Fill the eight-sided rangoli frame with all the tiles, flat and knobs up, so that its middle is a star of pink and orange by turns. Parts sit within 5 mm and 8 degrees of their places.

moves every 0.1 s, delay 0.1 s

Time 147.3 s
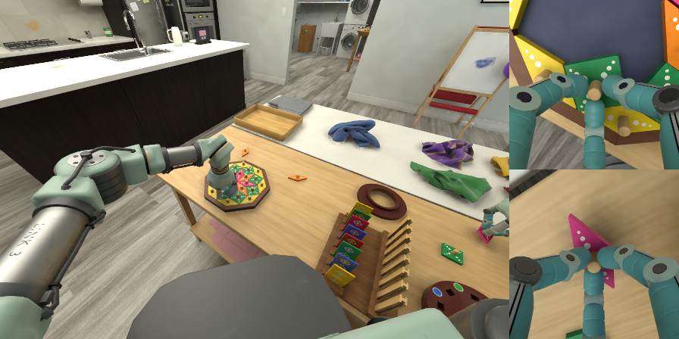C544 R694642318506600503493504400008t500488646i510506646m490506647e639564269 L469643360490599514590503543014t500516647i513493647m488493647e422567306 E488543

R450471510500498500500 L497468496
R438474513500497500500 L491475492
R431477514500496500500 L485485487499500500500
R425478515500496500500 L480492484499500499500
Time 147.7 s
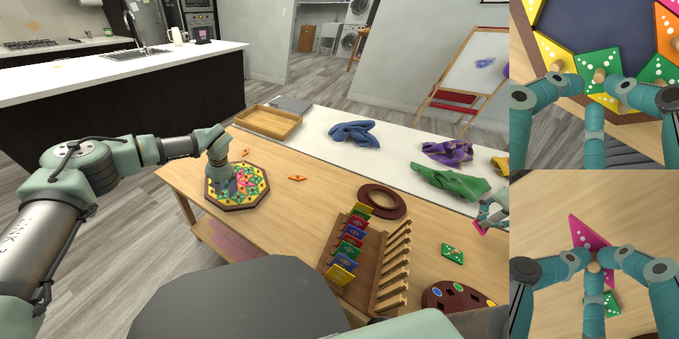C544 R682631321506600503494504400008t500488646i510506646m490506647e642562258 L468634359490599514590503543020t500518646i516491647m484491647e421562306 E488543

R423479515500496500500e500500495 L479495483498500499500
R422479516500496500500e499501503 L478496482
R423479516500496501500e498500510 L479497482498500499500
R424480516500496501500e496499517 L478497482
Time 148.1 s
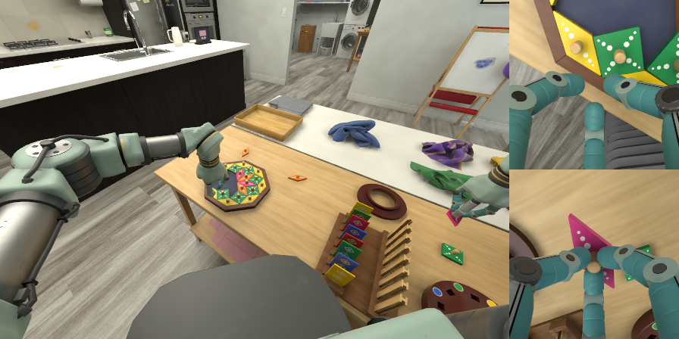C544 R659625326507600504499504400008t500488646i510506646m490506647e643561254 L462632355491599513590503543020t500518646i516491647m484491647e414560304 E488543

R424480516500496501500e496498523 L478497482498500499500
R423480516500496501500 L478498482
R423480516500496500500 L478498482498500499500
R423479516500496501500 L478499482
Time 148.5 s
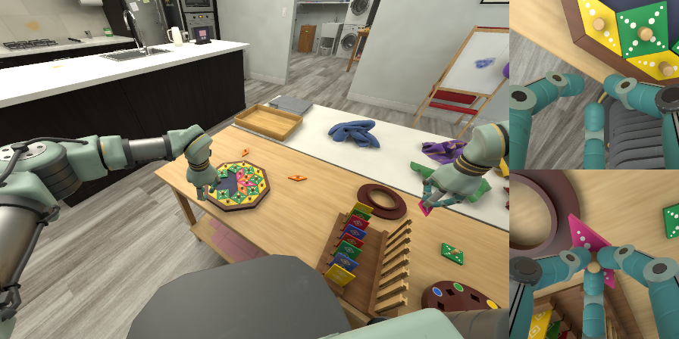C544 R636619331506600504503504400008t500488646i510506646m490506647e643561259 L456631350492599511590503543020t500518646i516491647m484491647e406559300 E488543

R423479516500496501500 L478499482498500498500
R424480516500496501500 L478500482
R423481516500496500500 L478500482
R423482516500496500500e476489553 L479501482499500499500
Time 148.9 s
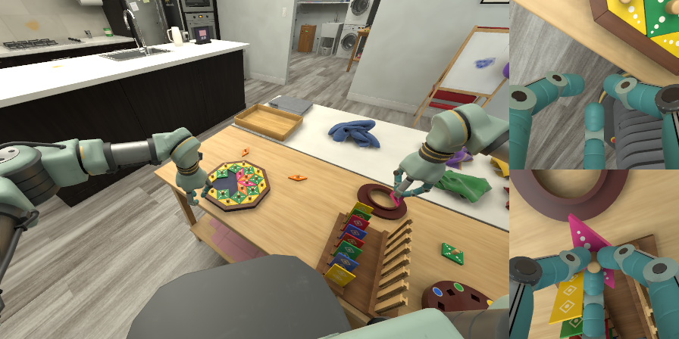C544 R616614336506600504506504400008t500488646i510506646m490506647e640559270 L450631345493599510590502543020t500518646i516491647m484491647e399559296 E488543

R423486516500496500500e472488556 L480501483499500499500
R423492516499496501500 L483501485
R422499516500496501500 L487500489499500499500
R422505516500496501500 L492500493
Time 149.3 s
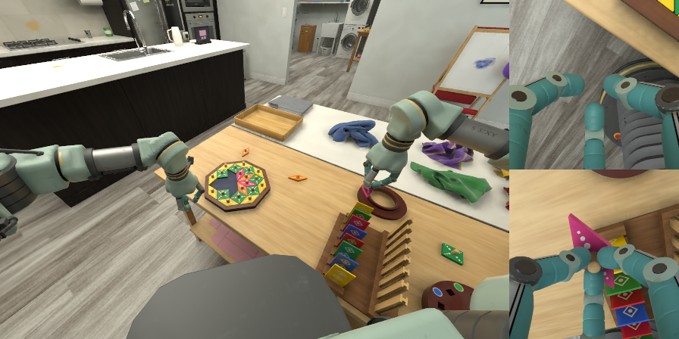C544 R590609342506600504511503401008t500488646i510506646m490506647e633556286 L444632339494599509590501543020t500518646i516491647m484491647e392559292 E488543

R422510516500496500500
R423512516500497500500
R422512516500496501500t500505497i493497496
R422513516500496501500
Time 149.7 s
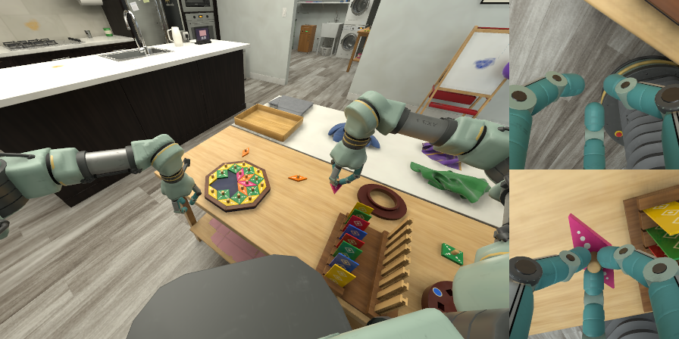C544 R567612347506600504515503401008t500488646i510506646m490506647e620556303 L442632338495600508590501543020t500518646i516491647m484491647e391559290 E488543

R422513516500496501500
R423513516500496500500
R423513516501496500500
R423512516501496500500
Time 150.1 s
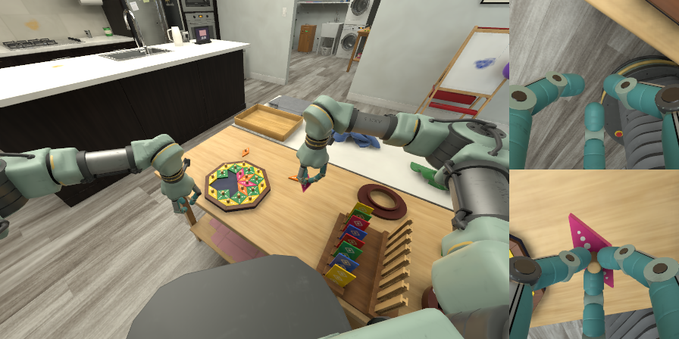C544 R543616352505600503519502402008t500488646i510506646m490506647e603558317 L442632338495600508590501543020t500518646i516491647m484491647e391559290 E488543

R423512516501496501500
R423513516500496501500
R423513516500496501500
R423513516
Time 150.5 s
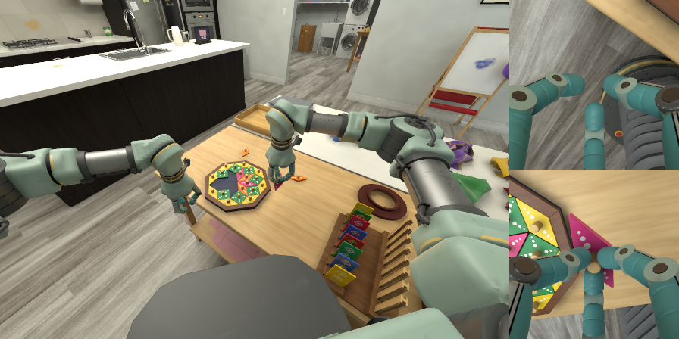C544 R520621358505600504523503403008t500488646i510506646m490506647e582561327 L442632338495600508590501543020t500518646i516491647m484491647e391559290 E488543

R423513516501496500500
R423513515501496500500
R428512514
R439509512501497501500
